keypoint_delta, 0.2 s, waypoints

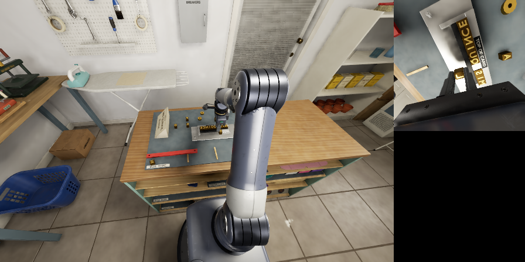R 126 578 534, 0 100 0, -1 0 100, 23. Base. Head -6 49. Camera 655, 0 75 66, 100 0 0

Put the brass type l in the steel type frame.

R500504504501499512497499488 B500500500
